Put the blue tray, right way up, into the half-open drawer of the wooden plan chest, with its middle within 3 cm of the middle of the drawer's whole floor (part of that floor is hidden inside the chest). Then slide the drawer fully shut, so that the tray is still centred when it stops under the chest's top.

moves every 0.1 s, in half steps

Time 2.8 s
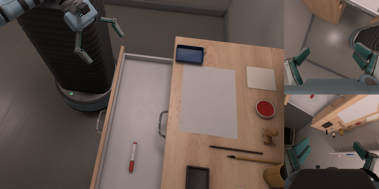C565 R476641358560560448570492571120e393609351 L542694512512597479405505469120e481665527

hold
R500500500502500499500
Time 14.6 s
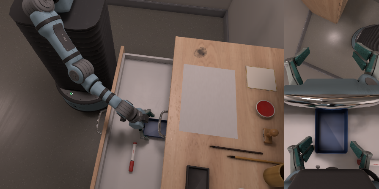C565 R512766334546588494487500401107e440702374 L542723512512597479405505469120e481695527

R466478505
R455470506500500500500
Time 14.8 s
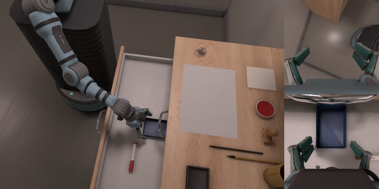C565 R508763335546588493487500401107e434705372 L542723512512597479405505469120e481695527

R446466507500502500500
R444464509502506499500
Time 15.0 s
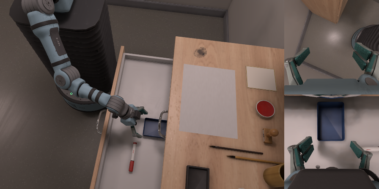C565 R503759336547588492485499401107e425707369 L542723512512597479405505469120e481695527

R444468511502516499500
R445470513502528499500
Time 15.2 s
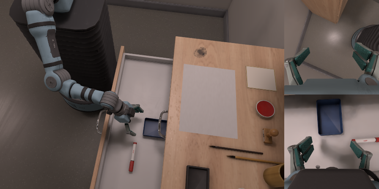C565 R497756337546588488477498403107e416707366 L542723512512597478405505469120e481695527

R448472513502532499500
R449474515503532498500
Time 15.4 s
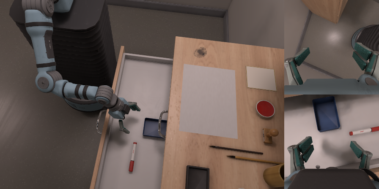C565 R491753338546587482465499406107e408705363 L542723512512597478405505469120e481695527

R453476514502530499500
R459478512503526500500
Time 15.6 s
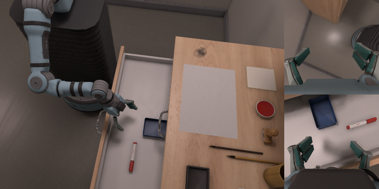C565 R486750340544587477455499411107e402701360 L542723512512597479405505469120e481695527

R469484508503520500500
R481490504503512500500
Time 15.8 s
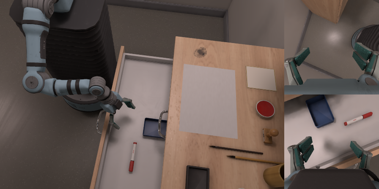C565 R483749341543587475449500414107e399698358 L542723512512597479405505469120e481695527

R490496503501506502500
hold
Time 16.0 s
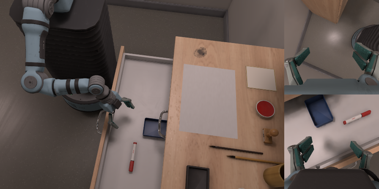C565 R483748341542587474448500415107e398696357 L542723512512597479405505469120e481695527

hold
hold
R494498502500504500460
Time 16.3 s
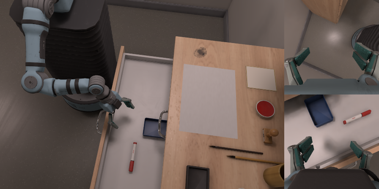C565 R483748341542587474448500415107e398697358 L542723512512597479405505469120e481695527

R484496505500510500460
R468492506499520498460
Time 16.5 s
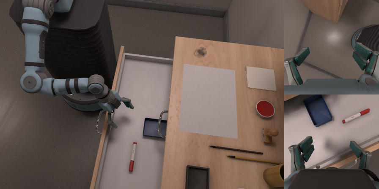C565 R481748341541587473445500417100e397695357 L542723512512597479405505469120e481695527

R454490512499530498460
R446490515499534498460
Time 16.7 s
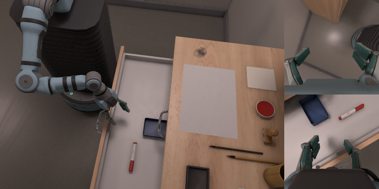C565 R476747343539586468436500423064e394691355 L542723512512597479405505469120e481695527

R445490516500536500460
R442490515500538500460
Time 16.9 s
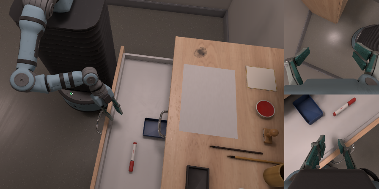C565 R471746344535586462427500432031e393686353 L542723512512597479405505469120e481695527

R439492515500538500469
R439496515498538501500
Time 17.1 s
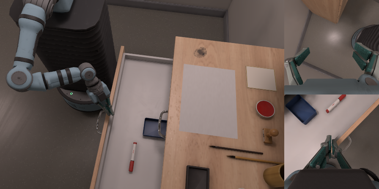C565 R464745346530585458418501443000e392680351 L542723512512597479405505469120e481695527

R439496515500538503500
R438498513500540503500
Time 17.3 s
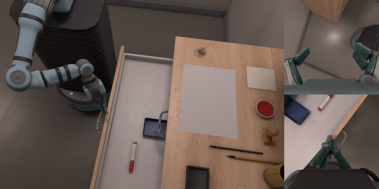C565 R458745348524585453411501455000e392678351 L542723512512597479405505469120e481695527

R439502515498538501500
R439508515498538501500
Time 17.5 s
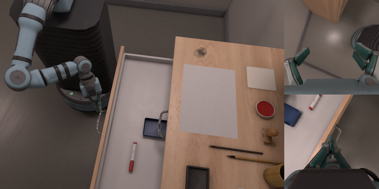C565 R452745350518585450406501467000e391679351 L542723512512597479405505469120e481695527

R438516513498538501500
R447538512498536501500
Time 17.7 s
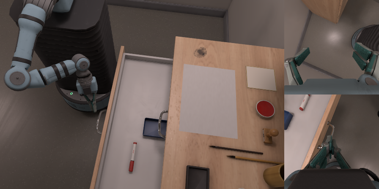C565 R446746351511584448402501480000e388684353 L542723512512597479405505469120e481695527

R455564510498532501500
R473580507498520501500
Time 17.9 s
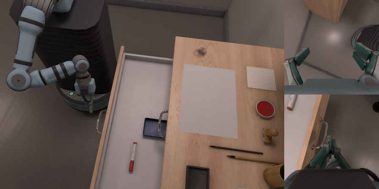C565 R441753352505584446400501493000e383697361 L542723512512597479405505469120e481695527

R491582504
R507576502
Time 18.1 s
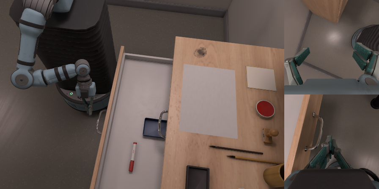C565 R440762353502584446400500496000e380708370 L542723512512597479405505469120e481695527

R518558501500498500500
R530534500500496500500
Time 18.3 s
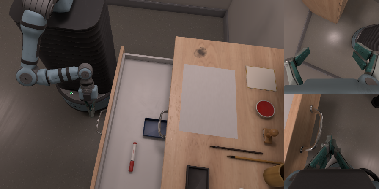C565 R442769353502584446400500496000e381714376 L542723512513597479405505469120e481695527

R540512498500492500500
R560502493502484499500
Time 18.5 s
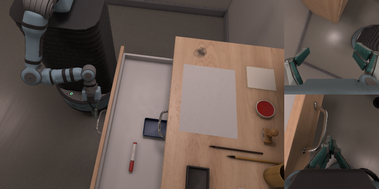C565 R446770352503584446400499493000e384717379 L542723512513597479405506469120e481695527

R576500492504476499500
R598500488506468498500
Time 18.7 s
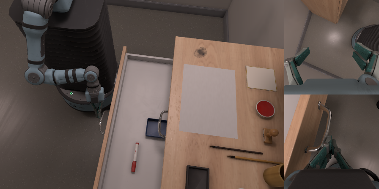C565 R451770351506585448401499487000e389719380 L541723512513597478405506470120e481695527

R606498489504464499500 L507504500
R606496489503462498500
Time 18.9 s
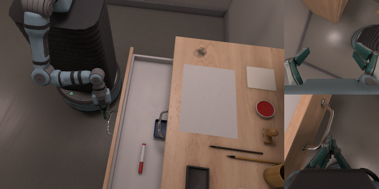C565 R461771349511586451403498475000e395721380 L542723512513597479405506469120e481695527

R603494491503464498500
R601494493503464498500
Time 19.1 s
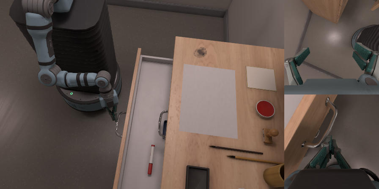C565 R471771348516588454407499464000e402721380 L542723512513597479405506469120e481695527

R601492493503462498500
R597492491503464498500
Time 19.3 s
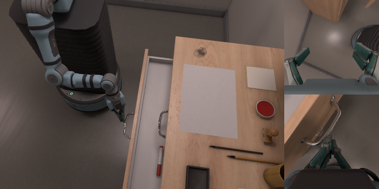C565 R481771347521589459412499452000e410721381 L542723512513597479405506469120e481695527

R600492491503464498500
R600490491502466499500
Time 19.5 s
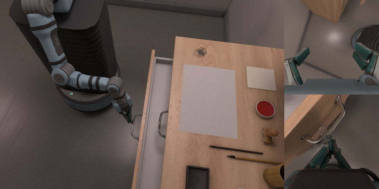C565 R490771345525590464419499442000e418720381 L542723512513597479405506469120e481695527

R601490493502466499500
R598490492500466497500
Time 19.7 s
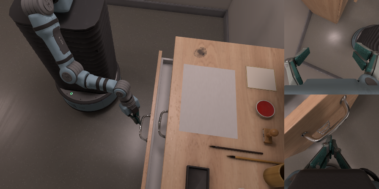C565 R500772344528591469426499432000e428717382 L542723512513597479405506469120e481695527

R596488492500468497500
R581488492499478496500
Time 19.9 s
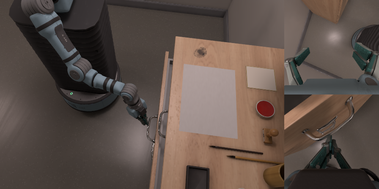C565 R509772342530592474435500424000e438712383 L542723512513597479405506469120e481695527

R564488495496488495500
R546488498496494495500
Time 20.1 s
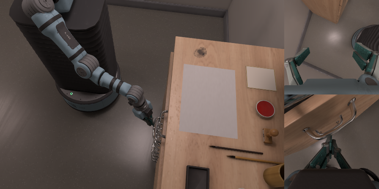C565 R515772342531592475438500422000e445707384 L542723512513597479405506469120e481695527

R534488500 L500500503
R524488502
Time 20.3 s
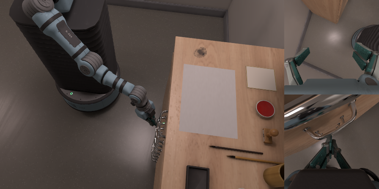C565 R518772341531592475438500421000e449704384 L542723512513597479405506469120e481695527

hold
hold
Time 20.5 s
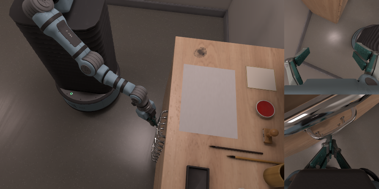C565 R518772341531592475438500421000e449704385 L542723512512597479405506469120e481695528

hold
R518490501 L501500502
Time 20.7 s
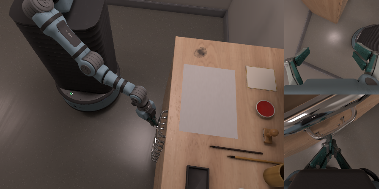C565 R518772341532592475438500421000e449704385 L542723512512597479405506469120e481695528

R523488501
L501502502
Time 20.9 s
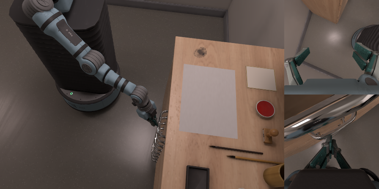C565 R519771341531592475438500421000e451701385 L542723512513597479405506469120e481695527

hold
hold
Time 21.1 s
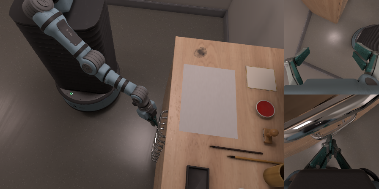C565 R519771341531592475439500421000e451702385 L542723512513597479405506469120e481695527

R506486501499498496540
R494482502501498494540
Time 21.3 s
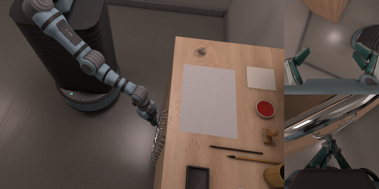C565 R519771341532592475439500421000e450703385 L542723512513597479405506469120e481695527

R471476504500500497540
R448472511502500499540
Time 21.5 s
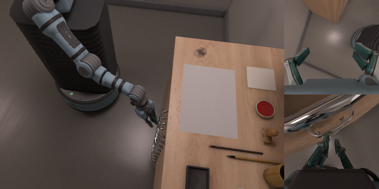C565 R516769342533591475439500421027e444707383 L542723512512597479405505469120e481695528

R431474511503500500540
R423478510505498504540
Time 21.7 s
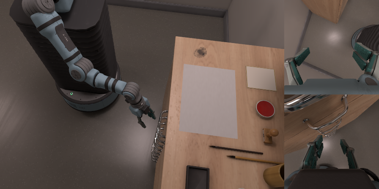C565 R509765343533591475439501421061e435712381 L542723512512597478405505469120e481695528

R426480507504498505540
R435482506504500505540
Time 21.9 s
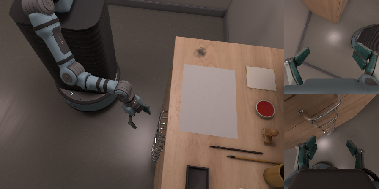C565 R501763344532592476439501421099e426714377 L542723512512597478405505469120e481695527

R452486506
R472492506 L500500503
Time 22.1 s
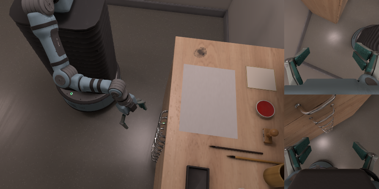C565 R495761345531592477439501421120e419714374 L542723512512597479405505469120e481695527

R488498504502498503500
R496500501
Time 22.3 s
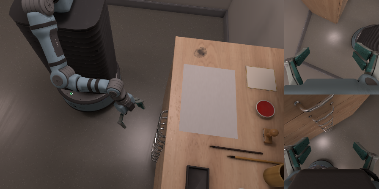C565 R494761345531592477439501421120e418714373 L542723512512597479405505469120e481695527

hold
hold
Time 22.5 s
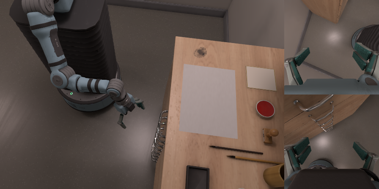C565 R493761345530593478439501421120e418714373 L542723512512597479405505469120e481695527

hold
hold
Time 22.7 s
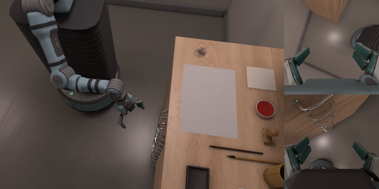C565 R493761345530593478439501421120e418713373 L542723512512597479405505469120e481695527

hold
hold
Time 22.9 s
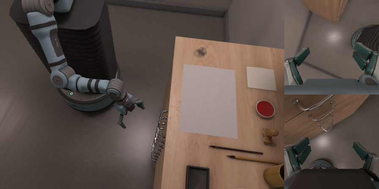C565 R493761345530593478439501421120e418713373 L542723512512597479405505469120e481695527

hold
hold
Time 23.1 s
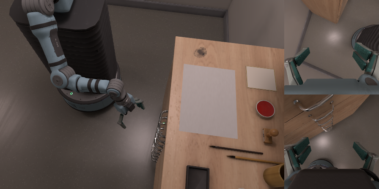C565 R493761345530593478439501421120e418713373 L542723512512597479405505469120e481695527

hold
hold
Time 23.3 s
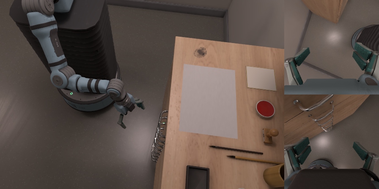C565 R493761345530593478439501421120e418713373 L542723512512597479405505469120e481695527

done
